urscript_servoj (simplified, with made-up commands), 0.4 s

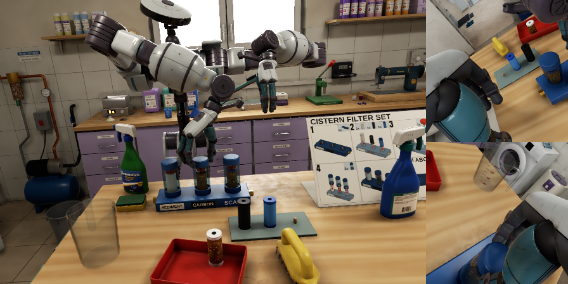R joints 127 0 -119 92 89 -93 147, 669 116 160, -1 0 -100, 49 -87 0, 48, tips 25 23 153, 29 92 155, 5 91 154. L joints 136 91 -105 138 71 -74 51, 506 368 294, 0 -1 -100, -100 -2 0, 46, tips 21 -25 153, 30 -91 155, 6 -91 154. Torso joints 511. Base. Camera 1613 166 522, -95 0 -31, 2 100 -7
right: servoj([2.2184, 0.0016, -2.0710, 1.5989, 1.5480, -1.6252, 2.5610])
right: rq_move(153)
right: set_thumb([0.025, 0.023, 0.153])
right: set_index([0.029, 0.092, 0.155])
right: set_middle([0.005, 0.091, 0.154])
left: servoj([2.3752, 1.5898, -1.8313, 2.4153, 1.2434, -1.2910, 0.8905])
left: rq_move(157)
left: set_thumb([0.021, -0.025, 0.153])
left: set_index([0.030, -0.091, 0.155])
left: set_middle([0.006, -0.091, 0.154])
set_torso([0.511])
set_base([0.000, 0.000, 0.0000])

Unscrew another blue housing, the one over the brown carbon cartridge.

right: servoj([2.2118, 0.1659, -2.0353, 1.8286, 1.1788, -1.3821, 2.0886])
right: rq_move(184)
right: set_thumb([0.023, 0.060, 0.142])
right: set_index([0.029, 0.066, 0.148])
right: set_middle([0.006, 0.078, 0.150])
left: servoj([2.3766, 1.5894, -1.8298, 2.4155, 1.2442, -1.2923, 0.8906])
left: set_thumb([0.021, -0.024, 0.153])
set_base([0.000, 0.000, 0.0003])
